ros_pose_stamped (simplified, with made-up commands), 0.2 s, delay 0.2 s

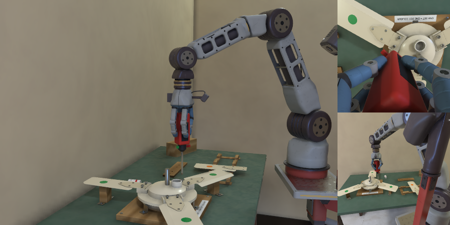R 786 253 1048, 0 0 -100, 21 98 0, 18, tips 19 -16 144, 18 17 145, -18 18 145, -18 -18 145. Base. Camera 702 1385 1264, 11 -99 -13, -99 -11 0
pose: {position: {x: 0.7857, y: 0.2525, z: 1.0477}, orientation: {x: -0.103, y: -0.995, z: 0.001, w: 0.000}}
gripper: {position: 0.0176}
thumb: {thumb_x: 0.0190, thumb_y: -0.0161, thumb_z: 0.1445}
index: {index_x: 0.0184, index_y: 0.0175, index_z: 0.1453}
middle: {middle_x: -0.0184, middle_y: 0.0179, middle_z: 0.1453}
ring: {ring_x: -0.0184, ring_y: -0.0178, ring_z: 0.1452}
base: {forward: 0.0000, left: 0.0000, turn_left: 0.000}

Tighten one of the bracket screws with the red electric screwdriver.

pose: {position: {x: 0.7852, y: 0.2536, z: 1.0420}, orientation: {x: -0.103, y: -0.995, z: -0.001, w: 0.000}}
gripper: {position: 0.0024}
thumb: {thumb_x: 0.0172, thumb_y: 0.0200, thumb_z: 0.1214}
index: {index_x: 0.0204, index_y: -0.0345, index_z: 0.1023}
middle: {middle_x: -0.0164, middle_y: -0.0341, middle_z: 0.1024}
ring: {ring_x: -0.0164, ring_y: 0.0342, ring_z: 0.1032}
